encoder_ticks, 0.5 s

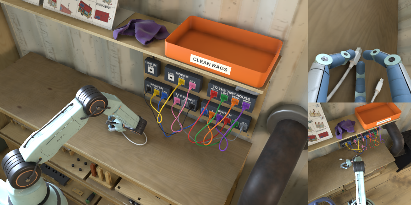R joints 21 52 92 -112 -70 95, 525 9 22, 17 84 -51, 92 4 38, 17, tips 0 -18 146, 13 8 146, -13 10 146. Torso joints 283. Base. Camera -338 -801 1298, 61 38 -70, 52 -85 0
2291,2637,3089,769,1247,3127,17,0,-18,146,13,8,146,-13,10,146,283,0,0,2048

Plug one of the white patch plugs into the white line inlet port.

2291,2636,3090,769,1247,3127,31,0,-23,147,20,12,147,-22,12,147,283,0,0,2048
